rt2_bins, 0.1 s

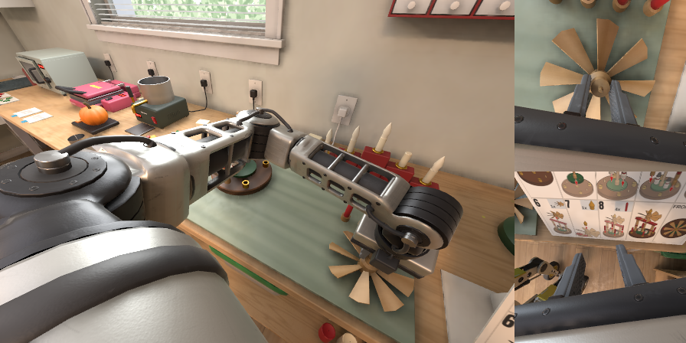R 367 -335 1095, 41 28 -87, 57 -82 0, 44. L 409 49 920, 26 5 -96, 19 -98 0, 26. Base. Head 49 41. Camera 96 64 1328, 50 57 -65, 75 -66 0

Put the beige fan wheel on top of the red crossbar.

0 128 128 128 128 128 128 154 128 128 128 128 128 128 226 128 128 128 128 128
